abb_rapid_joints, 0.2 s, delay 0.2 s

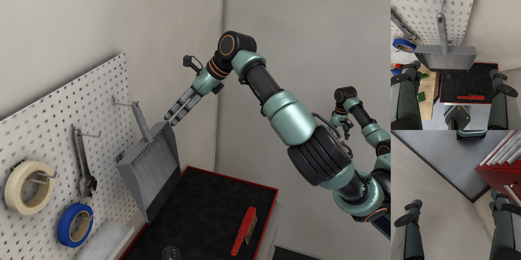R joints 57 0 58 0 -116 -90, 657 -237 197, 0 0 -100, 0 100 0, 126, tips 0 -75 146, 12 74 147, -12 74 147. L joints 19 135 83 -69 83 -53, 413 612 648, 44 41 -80, 71 -71 2, 126, tips 0 75 145, 12 -74 147, -12 -74 147. Torso joints 882. Camera -437 937 1115, 79 -34 -51, -38 -92 1
T_ROB_R: MoveAbsJ [57.5,0.0,58.1,0.0,-115.6,-90.0], vmax, fine, tool0;
T_ROB_R: g_MoveTo 126.1;
T_ROB_R: Set_thumb [0.0,-74.9,145.6];
T_ROB_R: Set_index [11.5,73.6,146.7];
T_ROB_R: Set_middle [-11.5,73.6,146.7];
T_ROB_L: MoveAbsJ [18.5,134.6,83.3,-69.3,82.8,-53.0], vmax, fine, tool0;
T_ROB_L: g_MoveTo 126.1;
T_ROB_L: Set_thumb [0.0,75.3,145.4];
T_ROB_L: Set_index [11.5,-73.7,146.7];
T_ROB_L: Set_middle [-11.5,-74.2,146.9];
Set_torso [881.7];

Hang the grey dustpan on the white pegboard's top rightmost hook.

Stop;
